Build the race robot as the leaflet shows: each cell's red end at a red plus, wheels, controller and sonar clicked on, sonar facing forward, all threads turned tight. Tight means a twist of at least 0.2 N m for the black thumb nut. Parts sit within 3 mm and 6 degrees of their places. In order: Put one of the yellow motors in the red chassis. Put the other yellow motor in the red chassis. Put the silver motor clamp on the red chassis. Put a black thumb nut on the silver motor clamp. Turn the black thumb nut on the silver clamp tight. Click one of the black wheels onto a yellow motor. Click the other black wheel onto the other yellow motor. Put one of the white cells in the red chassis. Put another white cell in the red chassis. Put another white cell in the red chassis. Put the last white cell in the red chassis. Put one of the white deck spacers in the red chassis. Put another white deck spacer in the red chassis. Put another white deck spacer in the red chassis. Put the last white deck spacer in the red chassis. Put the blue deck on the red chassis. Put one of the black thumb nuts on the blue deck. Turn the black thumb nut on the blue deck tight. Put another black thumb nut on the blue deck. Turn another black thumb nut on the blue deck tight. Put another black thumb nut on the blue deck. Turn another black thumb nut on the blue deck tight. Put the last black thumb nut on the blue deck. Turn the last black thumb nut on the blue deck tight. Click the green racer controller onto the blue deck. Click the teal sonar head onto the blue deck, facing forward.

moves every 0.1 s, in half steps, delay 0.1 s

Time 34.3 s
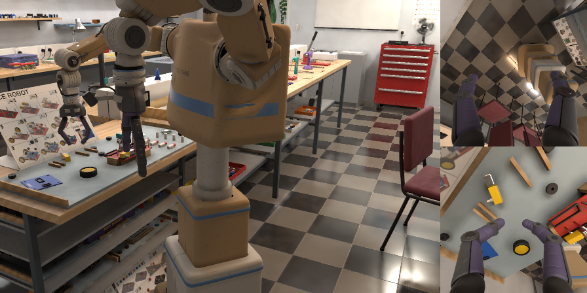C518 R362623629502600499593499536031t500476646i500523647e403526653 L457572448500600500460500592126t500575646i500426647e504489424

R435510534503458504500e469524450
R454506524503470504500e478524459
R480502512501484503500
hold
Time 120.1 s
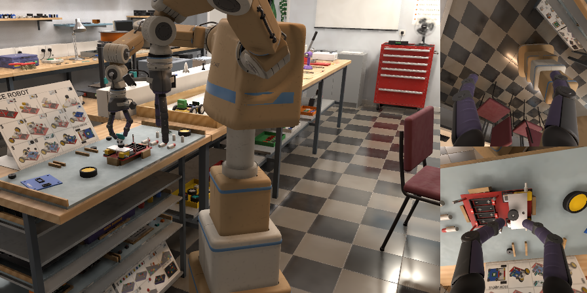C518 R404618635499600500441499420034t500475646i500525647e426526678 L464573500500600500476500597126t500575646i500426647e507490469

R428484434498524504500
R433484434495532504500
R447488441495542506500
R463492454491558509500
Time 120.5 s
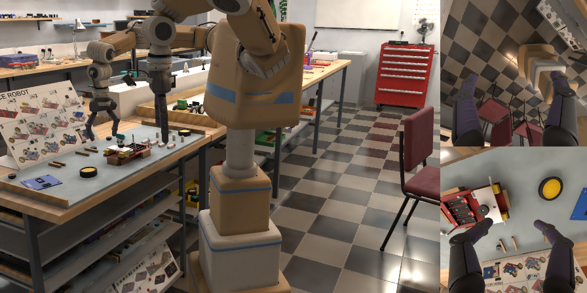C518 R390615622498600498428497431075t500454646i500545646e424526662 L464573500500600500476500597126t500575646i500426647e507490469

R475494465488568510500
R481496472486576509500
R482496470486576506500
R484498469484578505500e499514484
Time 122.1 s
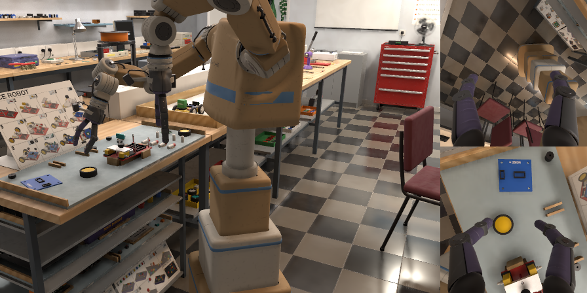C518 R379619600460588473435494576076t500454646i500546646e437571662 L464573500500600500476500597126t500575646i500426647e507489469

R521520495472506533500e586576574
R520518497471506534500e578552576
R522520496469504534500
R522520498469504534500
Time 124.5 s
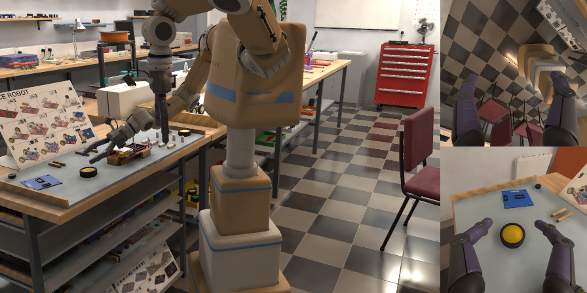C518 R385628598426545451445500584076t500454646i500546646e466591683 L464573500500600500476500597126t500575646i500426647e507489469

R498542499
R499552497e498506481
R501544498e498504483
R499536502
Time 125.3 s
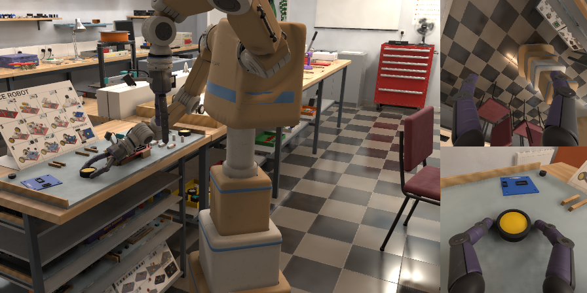C518 R385641597426545451445500584076t500454646i500546646e467593678 L464573500500600500476500597126t500575646i500426647e507489469

R502498501
Rt500505500i500495500
hold
Rt500505500i500495500
Rt500505500i500495500
Rt500505500i500495500
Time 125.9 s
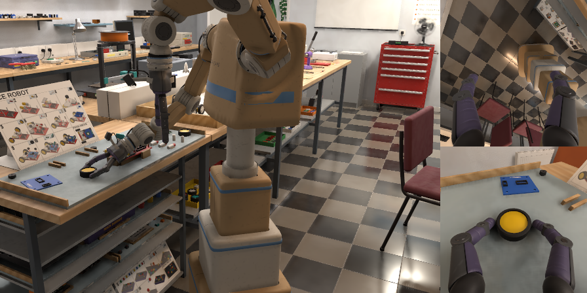C518 R385641597426545451445500584067t500458646i500542646e467593678 L464573500500600500476500597126t500575646i500426647e507489469

Rt500505500i500495500
Rt500505500i500495500
Rt500505500i500495500
Rt500506499i500491499
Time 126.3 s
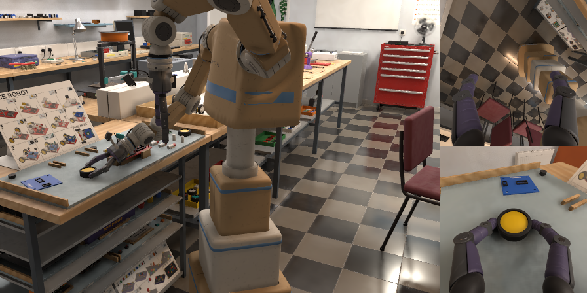C518 R385641597426545451445500584056t500464646i500537647e467593678 L464573500500600500476500597126t500575646i500426647e507489469

Rt500520495i500470492
Rt500533488i500453480
Rt500537485i500448475
Rt500538484i500448474
Re479488505
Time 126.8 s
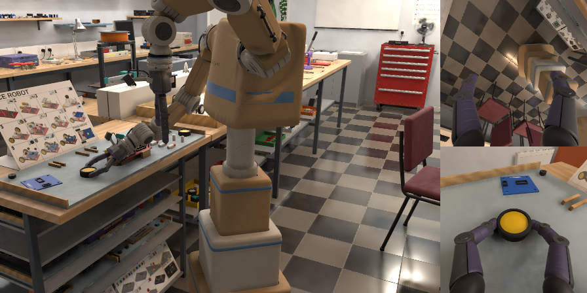C518 R385641597426545451445500584052t500466646i500535646e467593678 L464573500500600500476500597126t500575646i500426647e507489469

Rt500537485e463478510
Re454472510
Re456472507
Re455470504
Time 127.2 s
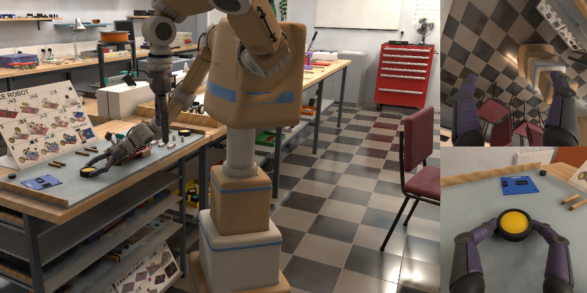C518 R385641597425545451445500584052t500467645i500535646e461590680 L464573500500600500476500597126t500575646i500426647e507489469

Re457470500
R502484501e463470506
R502462501e475474514
R498440499504498500500
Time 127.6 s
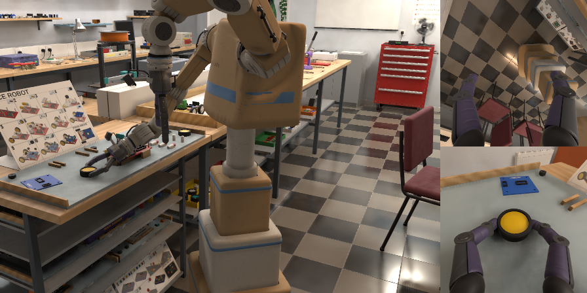C518 R385641597425545451445500584052t500467645i500535646e453584681 L464573500500600500476500597126t500575646i500426647e507489469

R489426494512496502500
R480414490524492506500
R476404485537488508500e450446501
R482414491547482509500e449442494
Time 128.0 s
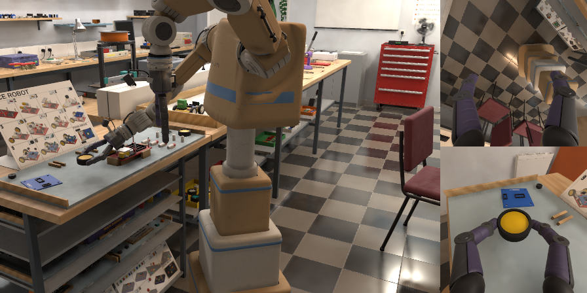C518 R383627596426548453443492582052t500467645i500535646e448578684 L464573500500600500476500597126t500575646i500426647e507489469

R498438499558478510500e458450490
R513462509564474511500e467464481
R521476511568470508500e475480469
R525486513568468504500e482496457
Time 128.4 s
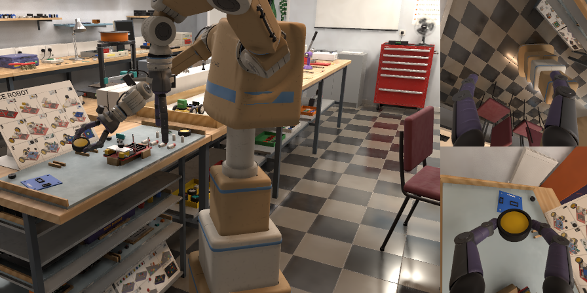C518 R381614596428558463434459563052t500467645i500535646e439568683 L464573500500600500476500597126t500575646i500426647e507489469

R528492516567468501500e486504441
R528496516558470501500
R522498514544476498500
R517502511531484496500
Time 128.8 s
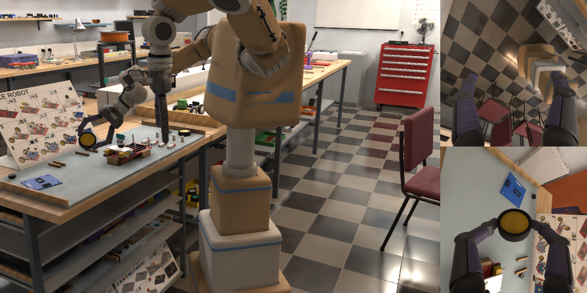C518 R387612599432569476426436523052t500467645i500535646e436567674 L464573500500600500476500597126t500575646i500426647e507489469

R515502510527488496500e488494453
R519498498524486497500e467456458
R520498501527482496500e445396463
R525500513541474494500e442358452
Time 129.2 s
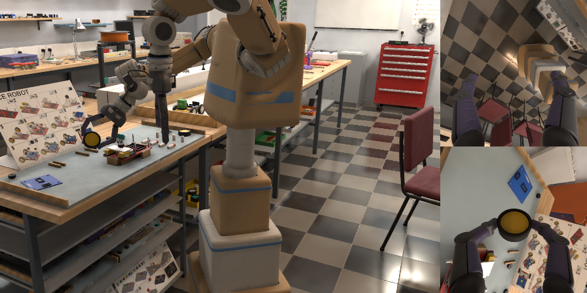C518 R390612600435574482425434502052t500467645i500535646e434565666 L464573500500600500476500597126t500575646i500426647e507489469

R528500528555466490500e460358439
R533498528561460487500e479380433
R536498526560458484500e493406435
R537498524559456481500e504424437
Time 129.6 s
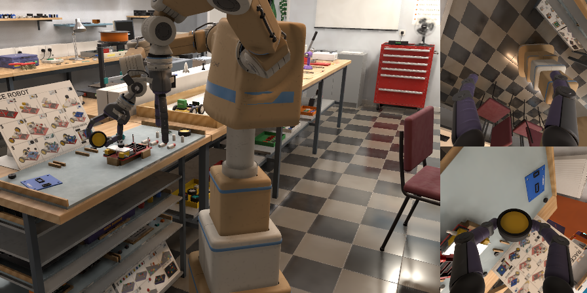C518 R395613604441580493426443463052t500467645i500535646e425538656 L464573500500600500476500597126t500575646i500426647e507489469

R539500525557456478500e509430439
R548504529549460478500e512440450
R563506535540464480500e514450455
R579512543534468482500e516454461
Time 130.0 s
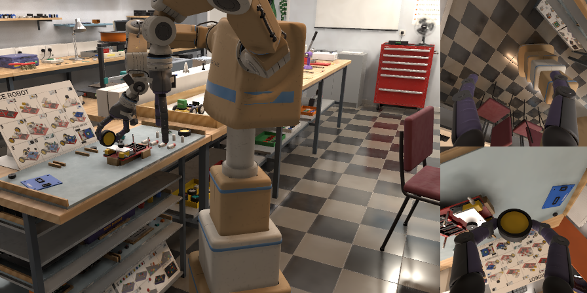C518 R402613609450586509438472426052t500467645i500535646e426524645 L464573500500600500476500597126t500575646i500426647e507489469

R582512547529474483500e519456458
R571512541523480485500e517470464
R553508532515486488500e510490476
R529506517508494493500e503498490
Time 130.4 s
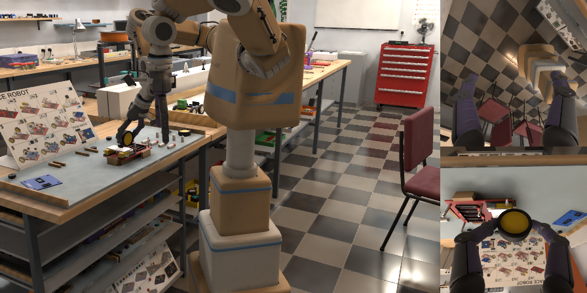C518 R417616618457588518453495412052t500467645i500535646e430516636 L465573500500600500476500597126t500575646i500426647e507490469

hold
hold
hold
hold
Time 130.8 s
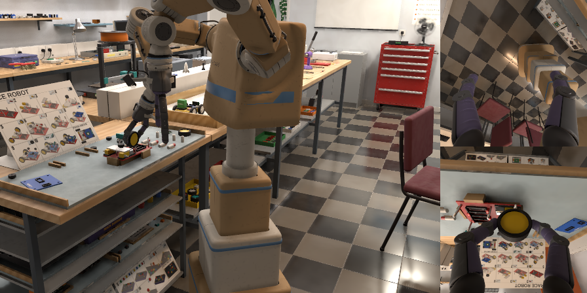C518 R420617620459589520456499410052t500467645i500535646e430516635 L464573500500600500476500597126t500575646i500426647e507489469

hold
R503498504
R504500505
hold
hold
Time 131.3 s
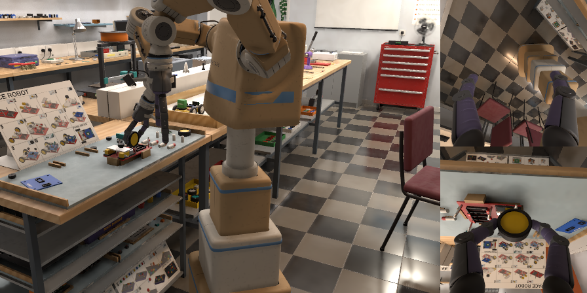C518 R421617620459589520455499410052t500467645i500535646e430516635 L464573500500600500476500597126t500575646i500426647e507489469

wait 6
R499520502500502500500
R496544498501504498500
R495560497500506500500
R496560495498506499500
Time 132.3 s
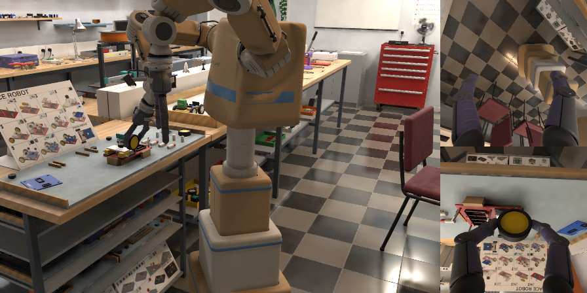C518 R420621620460589521454500411052t500467645i500535646e430520634 L465573500500600500476500597126t500575646i500426647e507489469

R498548499
R500534500
R498524504
R495516504
